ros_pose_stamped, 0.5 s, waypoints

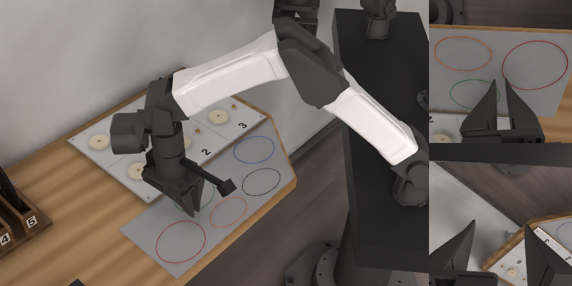R 249 -88 968, -1 -3 -100, 6 100 -3, 75. L 469 367 837, -4 -4 -100, 49 87 -5, 14. Camera 354 1035 1622, 8 -74 -67, -99 -11 0
right_pose: {position: {x: 0.2487, y: -0.0875, z: 0.9681}, orientation: {x: -0.029, y: -0.999, z: 0.016, w: 0.004}}
right_gripper: {position: 0.0750}
left_pose: {position: {x: 0.4693, y: 0.3671, z: 0.8373}, orientation: {x: -0.252, y: -0.967, z: 0.022, w: 0.013}}
left_gripper: {position: 0.0140}

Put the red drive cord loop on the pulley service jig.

right_pose: {position: {x: 0.2488, y: -0.0874, z: 0.9681}, orientation: {x: -0.029, y: -0.999, z: 0.016, w: 0.004}}
left_pose: {position: {x: 0.4621, y: 0.3725, z: 0.8143}, orientation: {x: -0.237, y: -0.971, z: 0.021, w: 0.007}}
